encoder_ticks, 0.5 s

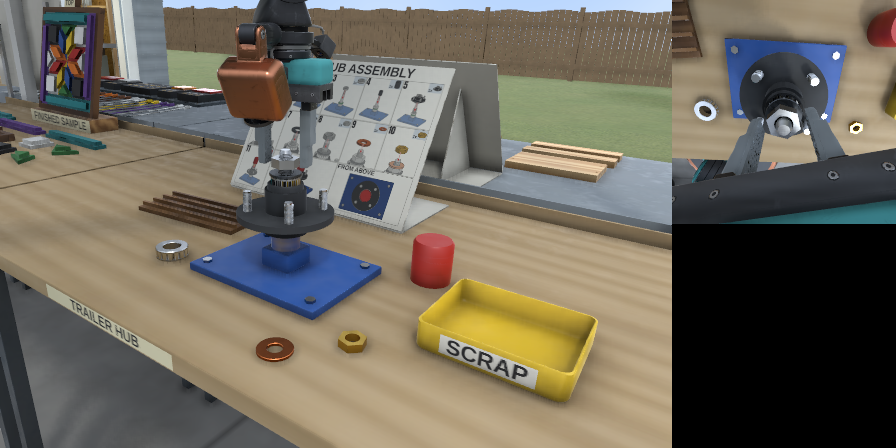R joints 28 -5 104 0 81 132, 544 -258 169, 0 0 -100, 34 -94 0, 47. Base. Camera 77 -719 325, 73 58 -36, 63 -77 3
2368,1995,3229,2050,2965,3548,47,0,0,2048

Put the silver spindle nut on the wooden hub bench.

2367,1996,3228,2049,2966,3549,2,0,0,2048
